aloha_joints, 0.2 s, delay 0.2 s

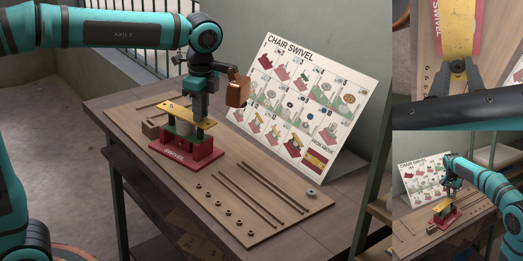R joints 23 -9 108 0 81 49, 523 -196 152, 0 0 -100, 95 31 0, 25. Camera -212 -989 757, 57 63 -52, 74 -67 0
[0.402, -0.158, 1.879, 0.002, 1.418, 0.854, 0.22]

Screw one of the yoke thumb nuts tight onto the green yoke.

[0.399, -0.160, 1.881, -0.003, 1.413, 1.848, 0.13]
